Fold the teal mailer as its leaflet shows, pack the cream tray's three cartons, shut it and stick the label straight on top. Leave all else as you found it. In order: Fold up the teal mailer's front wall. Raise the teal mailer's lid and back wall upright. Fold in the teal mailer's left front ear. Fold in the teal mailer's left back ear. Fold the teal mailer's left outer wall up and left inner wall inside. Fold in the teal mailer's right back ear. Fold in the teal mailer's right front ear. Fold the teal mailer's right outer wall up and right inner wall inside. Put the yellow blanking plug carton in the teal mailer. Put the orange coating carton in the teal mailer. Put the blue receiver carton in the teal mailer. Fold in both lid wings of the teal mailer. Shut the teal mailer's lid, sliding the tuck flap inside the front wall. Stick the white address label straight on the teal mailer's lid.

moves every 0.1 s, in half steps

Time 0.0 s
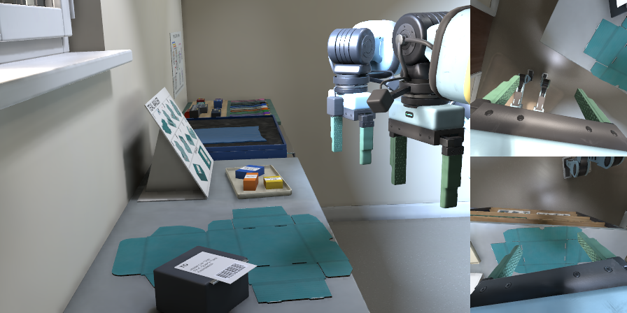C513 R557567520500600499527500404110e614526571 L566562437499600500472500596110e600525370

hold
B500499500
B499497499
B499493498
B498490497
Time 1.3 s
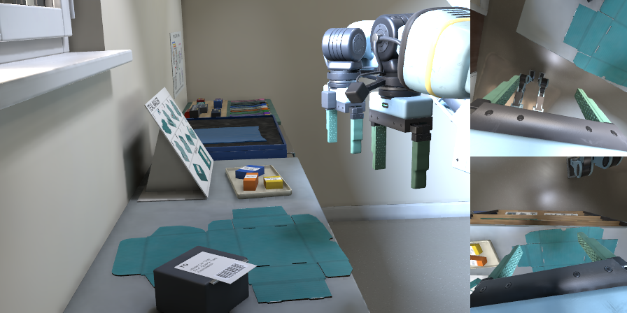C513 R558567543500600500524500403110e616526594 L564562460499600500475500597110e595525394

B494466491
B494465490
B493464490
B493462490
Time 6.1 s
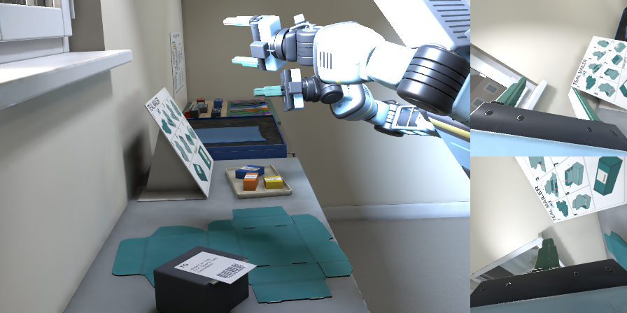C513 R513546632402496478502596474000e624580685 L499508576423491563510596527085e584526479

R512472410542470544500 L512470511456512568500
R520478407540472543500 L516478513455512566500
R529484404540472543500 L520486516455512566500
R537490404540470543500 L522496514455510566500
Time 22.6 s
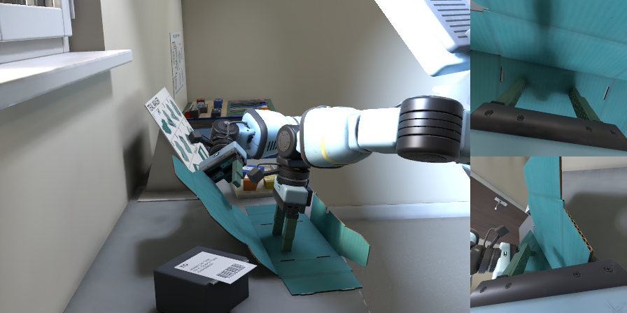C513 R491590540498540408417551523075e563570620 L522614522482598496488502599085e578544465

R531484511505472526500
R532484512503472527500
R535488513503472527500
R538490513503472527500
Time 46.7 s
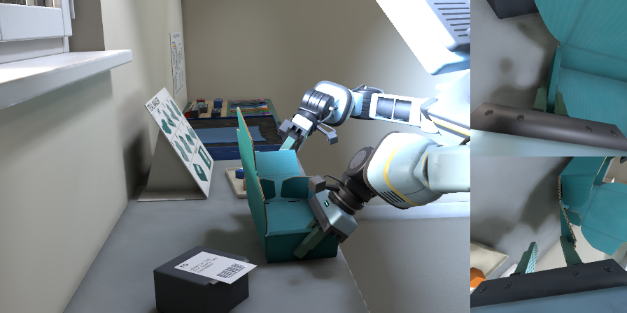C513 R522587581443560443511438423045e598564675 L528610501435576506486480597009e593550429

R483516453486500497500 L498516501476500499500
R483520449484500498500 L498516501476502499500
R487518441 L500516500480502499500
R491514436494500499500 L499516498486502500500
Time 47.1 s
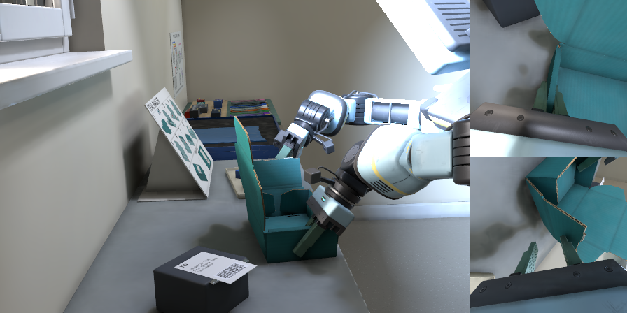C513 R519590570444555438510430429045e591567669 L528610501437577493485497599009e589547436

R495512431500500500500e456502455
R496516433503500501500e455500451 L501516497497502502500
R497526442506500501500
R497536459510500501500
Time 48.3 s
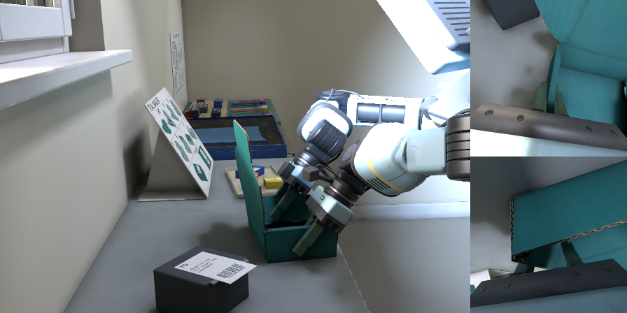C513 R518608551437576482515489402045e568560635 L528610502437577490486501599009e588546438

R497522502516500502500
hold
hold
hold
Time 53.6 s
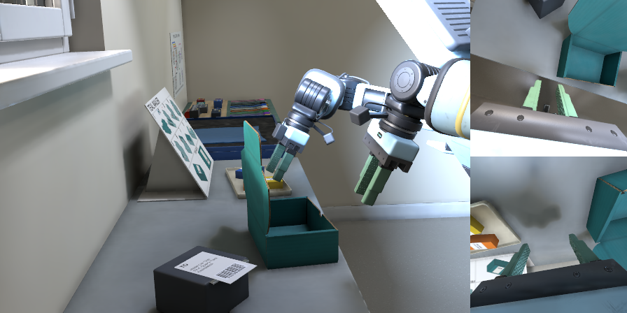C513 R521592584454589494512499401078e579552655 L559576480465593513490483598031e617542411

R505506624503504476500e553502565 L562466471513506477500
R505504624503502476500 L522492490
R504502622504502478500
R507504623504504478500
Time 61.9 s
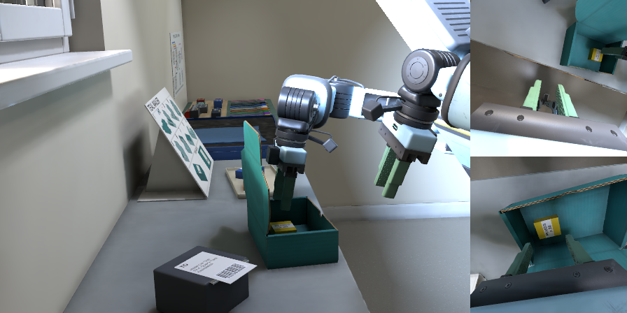C513 R523594536482598498511500401066e564548608 L564573477472594518490479597031e622544408

R500482615500560500500
R500492630501568497500
R500492630501570497500 L500500500
R500494630500572500500e527492590
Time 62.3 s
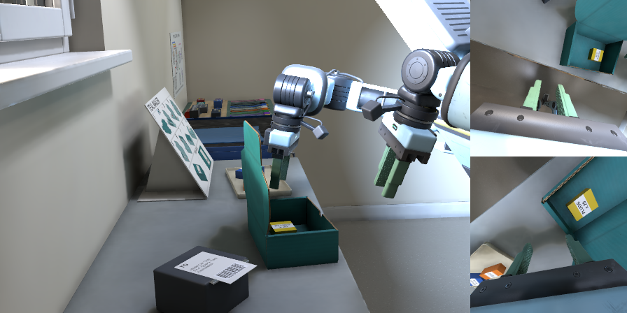C513 R523591562484599506463500407066e567546628 L564573477472594518490479597031e622544408

R500496630500572500500e530494585
R499496628502570499500e532498577
R492502625502570499500e531506568
R476508619500570500500e527508554
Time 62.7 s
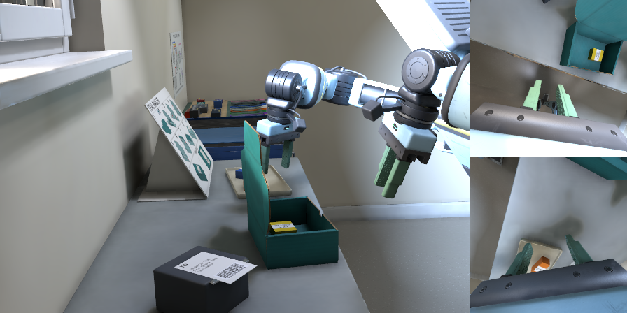C513 R523591591489598514420499440066e574546645 L564573477472594518490479597031e622544408

R462512616500570500500e518512538
R455508616502570499500e515508526
R451508614502568499500e506508513
R448506614500568500500e501510504
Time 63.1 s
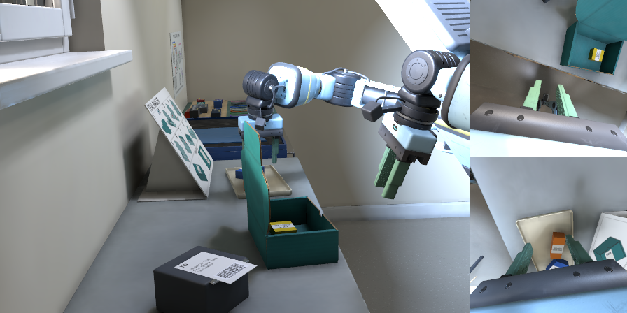C513 R514593616498599517401500489066e578548651 L564574477472594518490479597031e622544408

R458504595500558500500e499506498
R478502550501530502500e495502496
R493500512501508502500e499498498
hold
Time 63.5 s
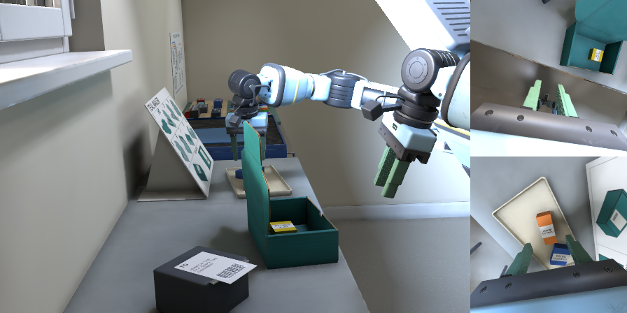C513 R508593630503599517401500517066e577549651 L564573477472594518490479597031e622544408

R499500498
R498512501500498500488
R501542509
R503564512
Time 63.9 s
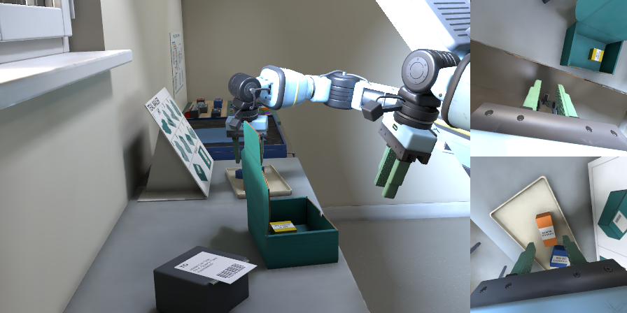C513 R508597630503599517401500516054e577551652 L564573477472594518490479597031e622544408

R501564509500498500500
R501556504
R501552502
R500542500
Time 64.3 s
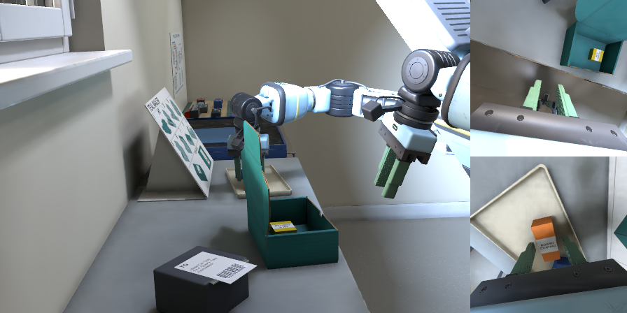C513 R509610632503599517401500515054e578557654 L564573477472594518490479597031e622544408

R500520500
hold
R500500500
hold
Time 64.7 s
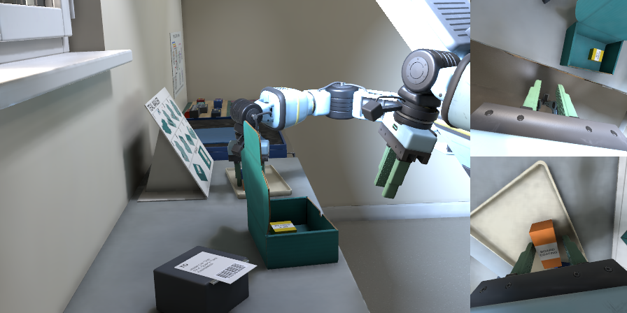C513 R509613632503599517401500515054e578558654 L564573477472594518490479597031e622544408

R500500500500500500474
hold
hold
hold
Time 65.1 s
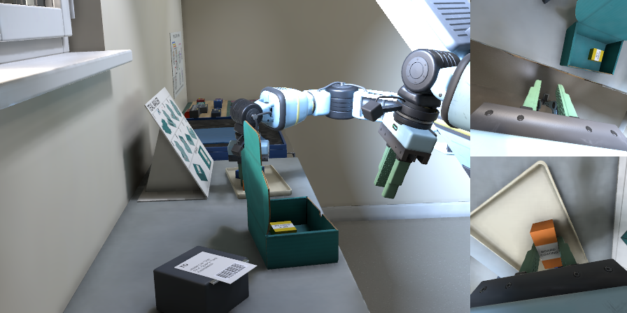C513 R509613632503599517401500515033e578558654 L564573477472594518490479597031e622544408

hold
hold
R500500500500500500493
R500500500500500500504
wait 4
R501448494500498500500
R504402485500490500500
R513410448499470498500
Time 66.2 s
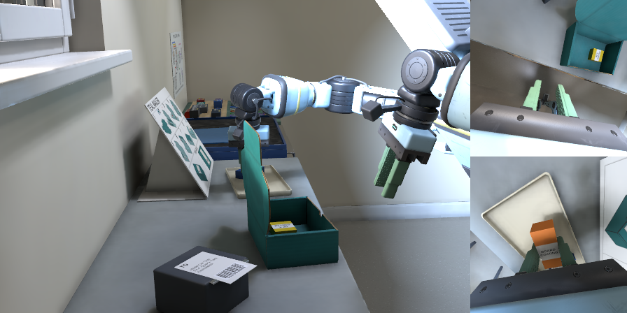C513 R509600629501599517400500509033e578553654 L564573477472594518490479597031e622544408

R524446410498448497500e491472479
R527468386498436497500e486476471
R530474379498432497500e485478467
R532476375497430495500
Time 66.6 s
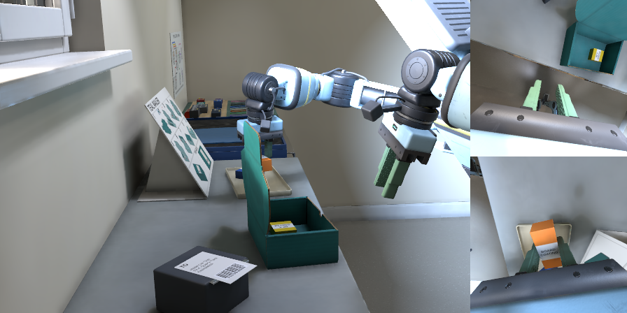C513 R515593604496599515408502461033e576548648 L564573477472594518490479597031e622544408

R531476376497432495500
R528484376500436500500
R524490374501442504500
R520494371503450508500
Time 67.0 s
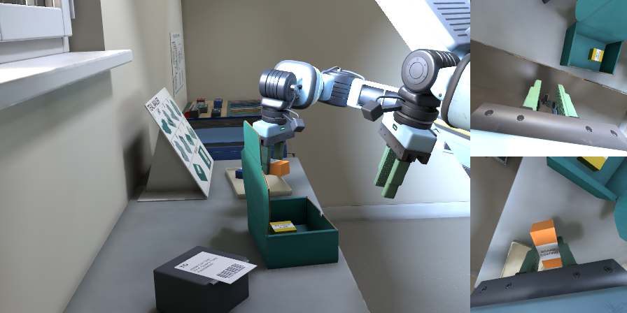C513 R521589576489599512436502423033e570546636 L564573477472594518490479597031e622544408

R517498371505456511500e478486416
R515502370505454511500e481484407
R511504368503450508500
R510506366500444500500
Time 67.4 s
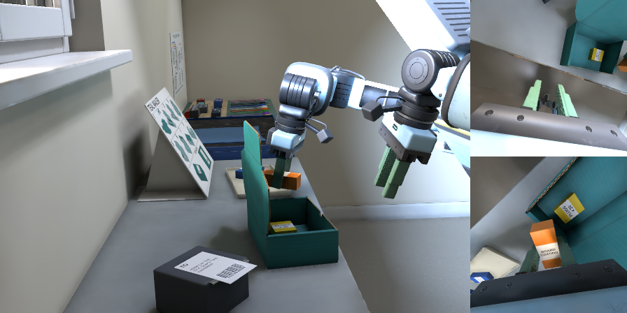C513 R523590547479597509468502405033e566543616 L564573477472594518490479597031e622544408

R508506365497440495500
R508506365496436493500
R508504375496438493500
R506504422498462497500
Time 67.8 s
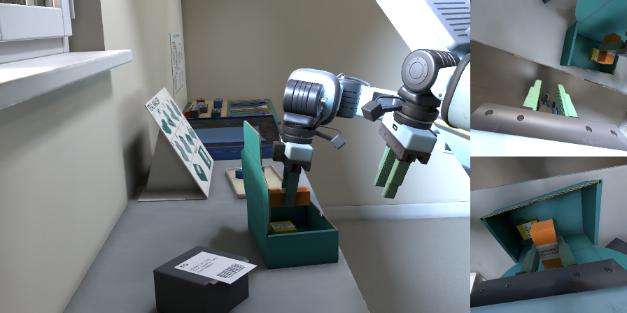C513 R525591521483598499509501400033e565546593 L564573477472594518490479597031e622544408

R502502474
R498500501498498501500
hold
hold
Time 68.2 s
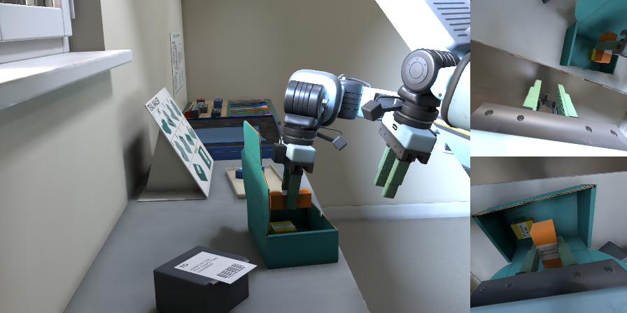C513 R525591518482598497515500401033e566547590 L564573477472594518490479597031e622544408

R501540497
R501582497
R499592498
R499574503
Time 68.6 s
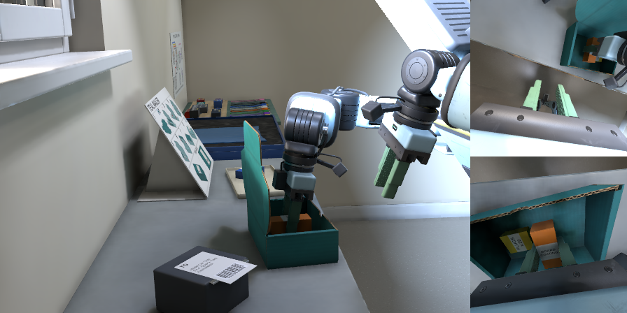C513 R525607518483598498514500401033e564554591 L564573477472594518490479597031e622544408

R498548516
R496522527
R494512528
R497512521
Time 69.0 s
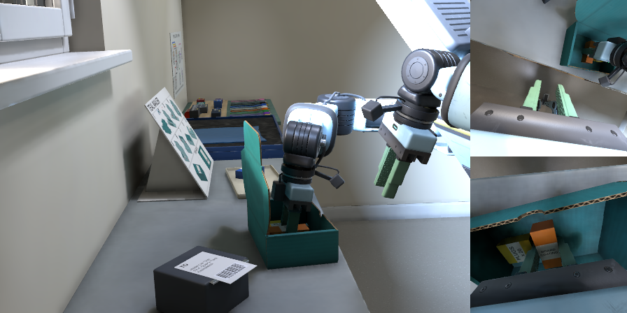C513 R524613523482598497514500401033e563557596 L564573477472594518490479597031e622544408

R501508512
hold
R500500500
hold
R500500500500500500510
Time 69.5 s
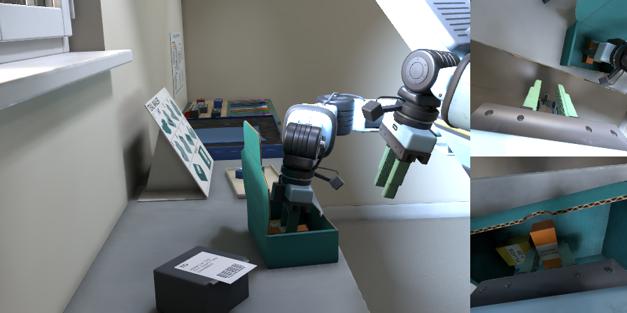C513 R525613524482598497515500401033e563558597 L564573477472594518490479597031e622544408

R500500500500500500509
hold
hold
R500492500
R500460500
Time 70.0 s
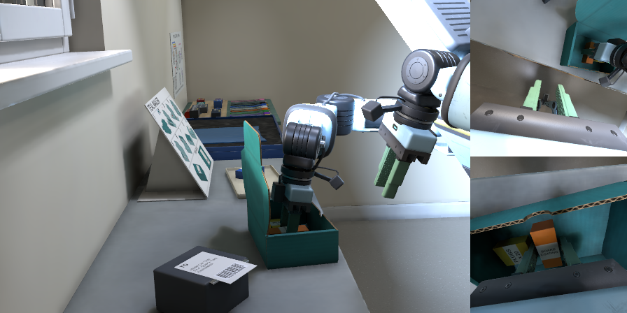C513 R525613524482598497515500401042e563558597 L564573477472594518490479597031e622544408

R500426500
R500410500
R499416510500504500500
R497446553499526498500e504462543
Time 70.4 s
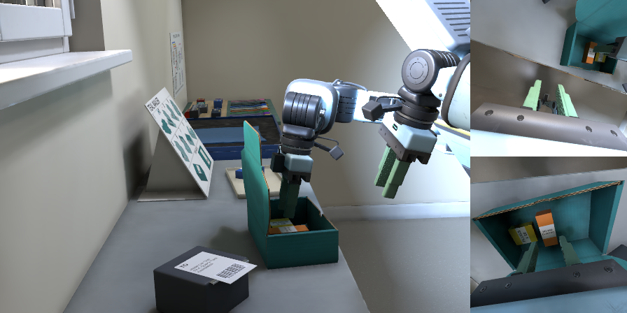C513 R525595524482598498513500401042e564549597 L564573477472594518490479597031e622544408

R495478602497550499500e500478587
R495492626496562501500
R494494629498564501500
R496492628498564501500
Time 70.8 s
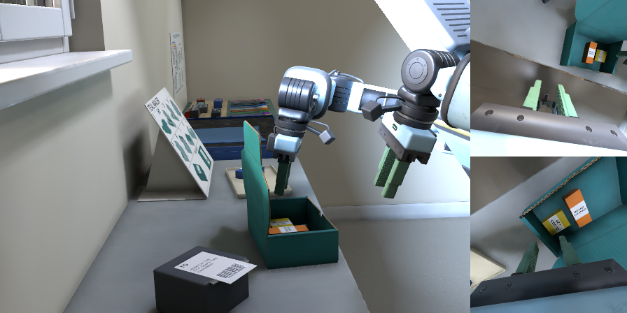C513 R523592549482598503471497404042e565546618 L564573477472594518490479597031e622545408

R498494626497564499500
R495494626497562499500
R495494626497562499500
R494492624496562501500e535498582
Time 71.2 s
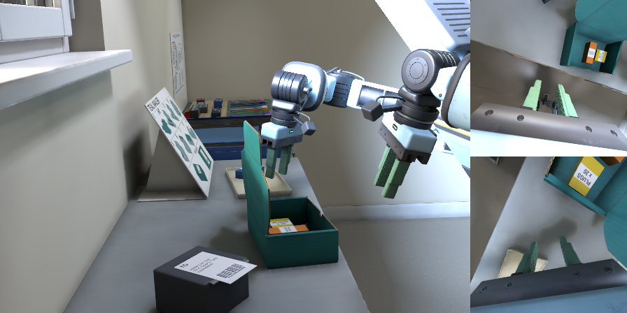C513 R523590577484598508430495428042e571546638 L564573477472594518490479597031e622545408

R491490624496562501500e539498577
R484488621494558502500e538504568
R478490618492556503500e538506561
R472496617494556502500e531504547
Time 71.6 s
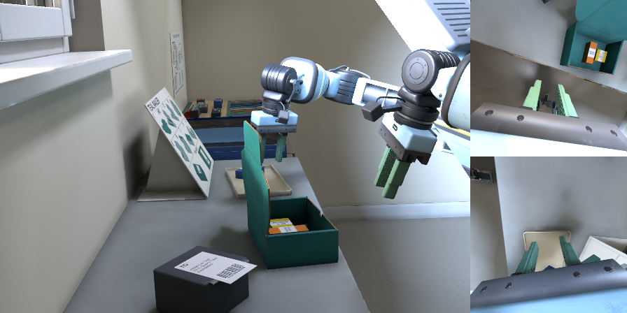C513 R520588600487599510408491462042e580547654 L564573477472594518490479597031e622545408

R473504619498556497500
R474512620501556494500
R474516620503556493500
R474514620504558492500
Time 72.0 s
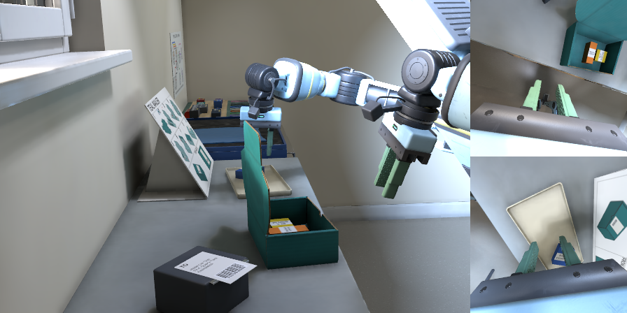C513 R514590630495599513401494510042e584549660 L564573477472594518490479597031e622544408

R473514619504556492500
R476514615504554492500
R477514606504552492500
R484508570504534495500
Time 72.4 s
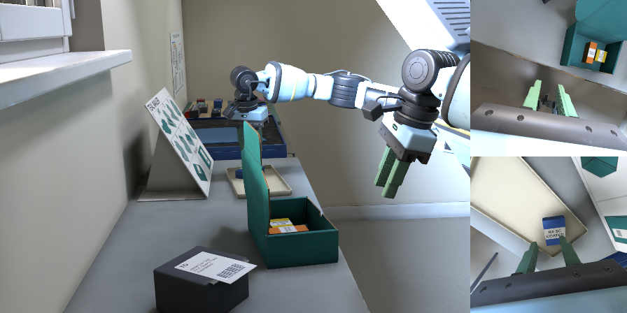C513 R510593653506599514411499545042e581551657 L564573477472594518490479597031e622544408

R493504526502512499500
hold
hold
hold
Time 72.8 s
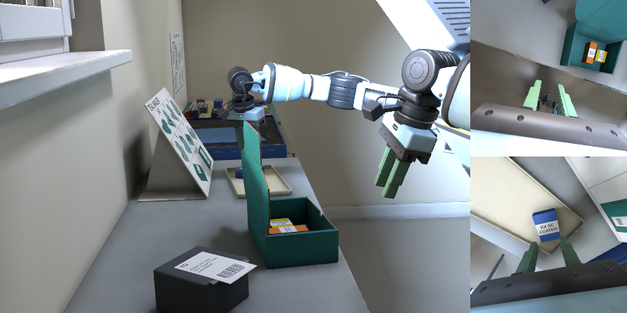C513 R509593659510598515416500554042e580551656 L564573477472594518490479597031e622544408

hold
R497512499500500500534
R498524501
R500540500
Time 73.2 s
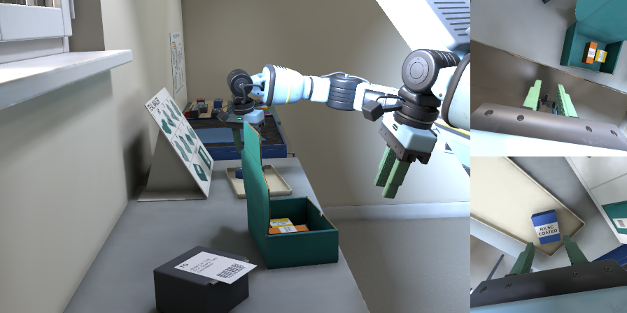C513 R509596659509598515416500554064e580552656 L564573477472594518490479597031e622544408

R501550502
R499558503
R499554503
R501546502e504514507
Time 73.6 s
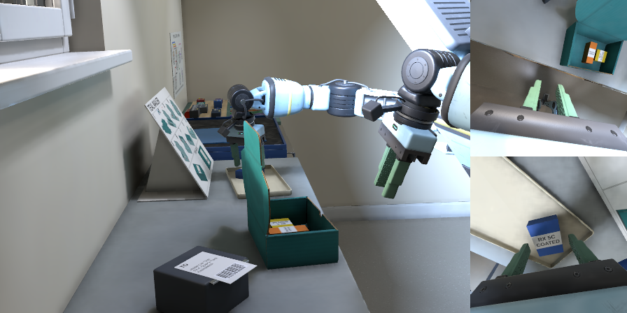C513 R509608660510598515416500554076e581557658 L564573477472594518490479597031e622544408

R500536500e502510503
R500520500e501506502
hold
hold
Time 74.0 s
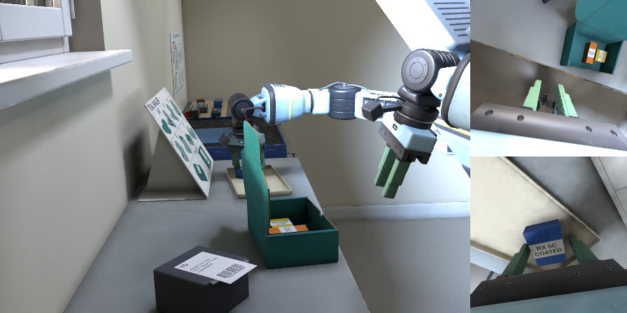C513 R509613660509598515416500554076e581559658 L564573477472594518490479597031e622544408

hold
R500500500500500500474
hold
hold
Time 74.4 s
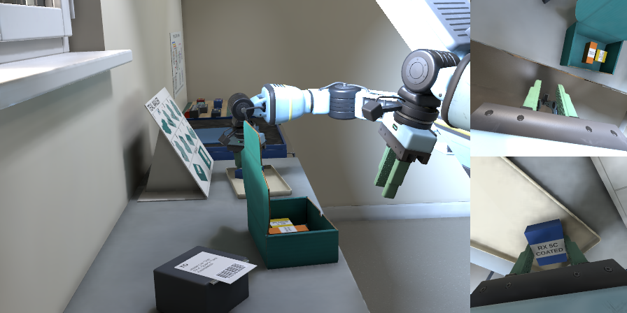C513 R509613660509598515416500554055e581559658 L564573477472594518490479597031e622544408

hold
hold
hold
R500500500500500500495
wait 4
R501450497500498500500
R503406486500492500500
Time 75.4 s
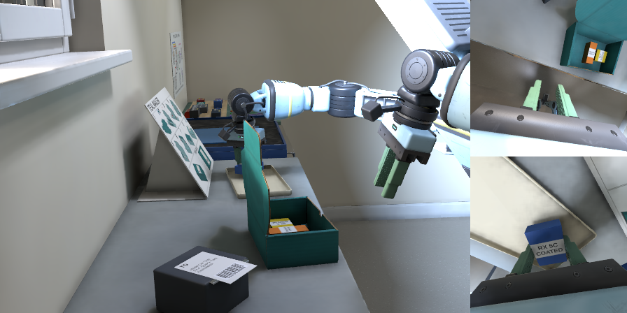C513 R509606659509599515415500553054e581557658 L564573477472594518490479597031e622544408

R509416448498474501500
R515456411500454500500
R518480390500442500500
R519488381498436501500e501490497
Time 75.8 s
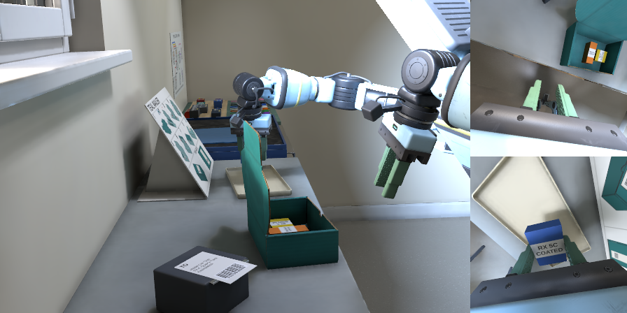C513 R512596640502599517402499520054e582552659 L564573477472594518490479597031e622544408

R521490376496434501500e495486489
R521490373497434499500
R521492373498434501500
R521492376498434501500
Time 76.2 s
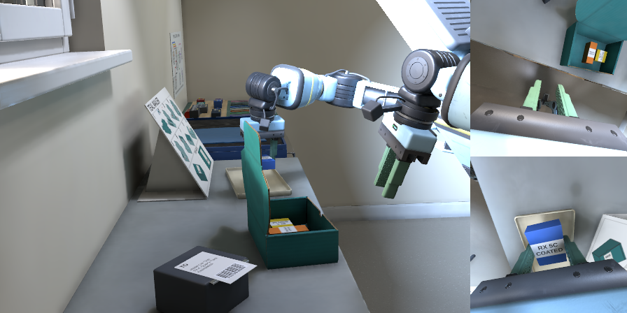C513 R516594612493599515405498470054e579549654 L564573477472594518490479597031e622544408

R521492376496434501500
R519490374497436499500
R519490374500438500500e469486439
R521490376502444499500e471482431
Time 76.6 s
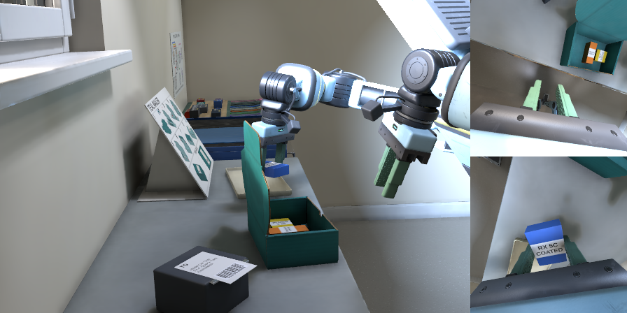C513 R520592584488599509430498429054e573548643 L564573477472594518490479597031e622544408

R518488375504452499500e471480416
R514488377508458497500
R512488377506458498500
R511498375503458501500
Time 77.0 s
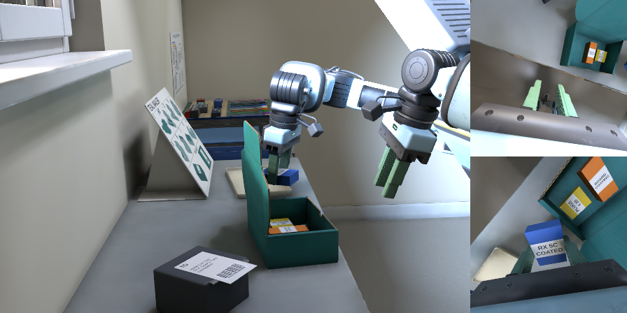C513 R523589557486599509457503410054e567544623 L564573477472594518490479597031e622545408

R510504374498456501500
R510504374498456501500
R510504374498456501500
R510504371497454502500
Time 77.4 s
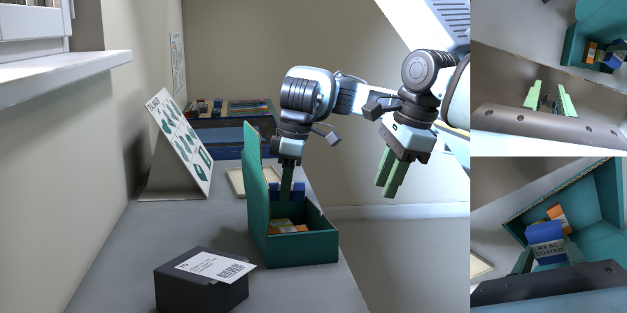C513 R525591529484599504490502401054e565545600 L564573477472594518490479597031e622545408

R510506371497454502500
R508504379497458502500
R504502427497474502500
R502500477
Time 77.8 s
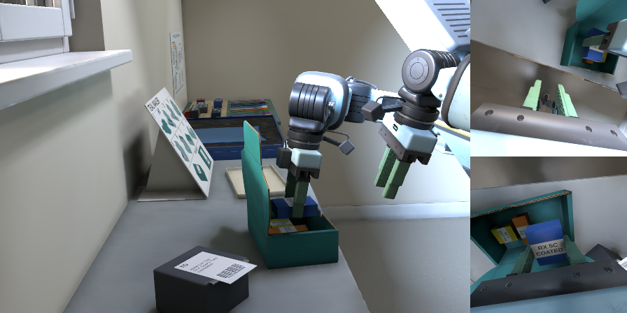C513 R527591508483598498515500401054e568547580 L564573477472594518490479597031e622545408

hold
hold
hold
hold
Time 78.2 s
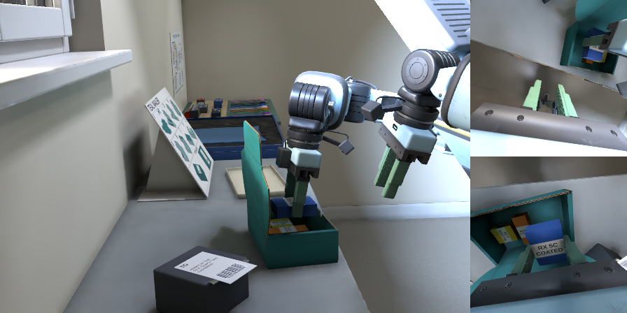C513 R527591509482598497514500401054e568547580 L564573477472594518490479597031e622545408

R500542500
R502582499
R502590499
R500572500
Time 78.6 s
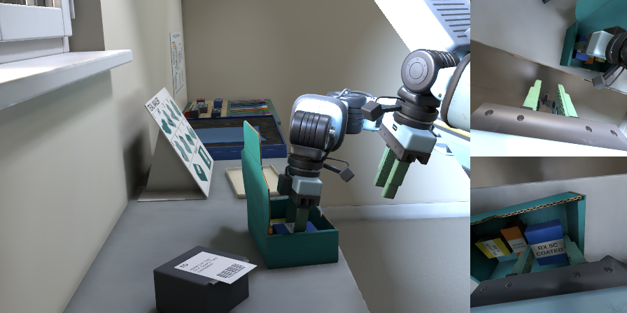C513 R527607508482598497514500401054e566554581 L564573477472594518490479597031e622545408

R500552500
R500536500
R500520500
hold
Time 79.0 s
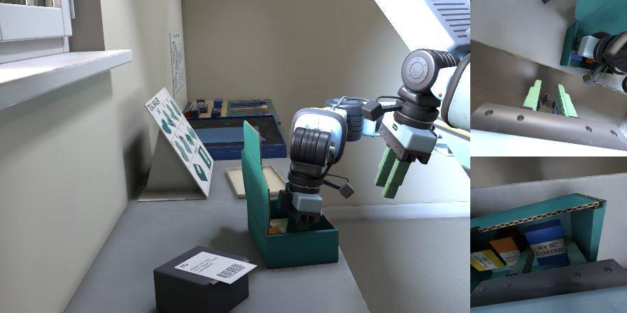C513 R527613508482598497514500401054e566559582 L564573477472594518490479597031e622545408

R500502500
hold
R500502500500500500510 L492498498502496499510
L449488496511474488500
R500494500 L403480492519450475500e444482535
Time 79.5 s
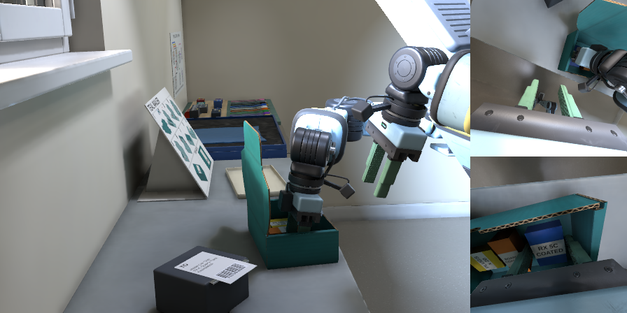C513 R527613508483598498514500401064e566559582 L557571476476595519476475594041e619544409

R498462501 L382476492523440470500e430478549
R498426501 L379474492524438472500e430480557
R500410500 L386476492526440473500e432486560
R503414505499502498500 L396478492526440473500e436490562
